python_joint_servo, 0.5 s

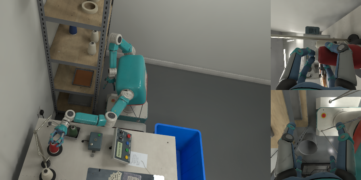R joints 170 16 -112 128 -45 31 150, 249 12 612, 0 0 -100, -70 71 0, 126, tips 0 -73 123, 72 0 123, 0 72 123, -72 0 123. L joints 130 99 -102 71 -160 72 -51, 558 801 966, 26 97 0, 72 -20 -66, 39, tips 0 40 123, 12 0 117, 0 -12 116, -32 0 123. Torso joints 78. Camera 303 1365 2443, -14 -59 -80, -98 -5 20
right.servo_j([2.966, 0.287, -1.958, 2.237, -0.792, 0.536, 2.627])
right.gripper.move(0.126)
right.move_thumb(0.000, -0.073, 0.123)
right.move_index(0.072, 0.000, 0.123)
right.move_middle(0.000, 0.072, 0.123)
right.move_ring(-0.072, 0.000, 0.123)
left.servo_j([2.263, 1.731, -1.777, 1.234, -2.800, 1.258, -0.893])
left.gripper.move(0.039)
left.move_thumb(0.000, 0.040, 0.123)
left.move_index(0.012, 0.000, 0.117)
left.move_middle(0.000, -0.012, 0.116)
left.move_ring(-0.032, 0.000, 0.123)
torso.move(0.078)

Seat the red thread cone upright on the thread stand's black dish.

right.servo_j([2.965, 0.288, -1.957, 2.236, -0.791, 0.538, 2.626])
left.servo_j([2.262, 1.731, -1.777, 1.233, -2.800, 1.257, -0.893])
left.gripper.move(0.044)
left.move_thumb(0.000, 0.043, 0.123)
left.move_index(0.015, 0.000, 0.118)
left.move_middle(0.000, -0.016, 0.117)
left.move_ring(-0.036, 0.000, 0.123)
